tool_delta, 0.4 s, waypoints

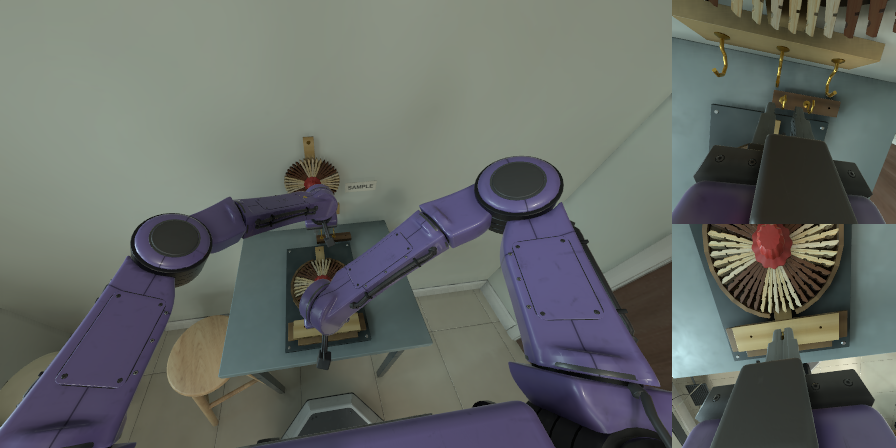R -25 591 217, -4 97 26, 99 0 16, 3. L -51 583 514, -5 93 36, 99 0 14, 26. Base. Camera 1461, 0 73 68, 100 0 0

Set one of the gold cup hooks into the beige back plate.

R499500506500500500497 L500500500 B500500500
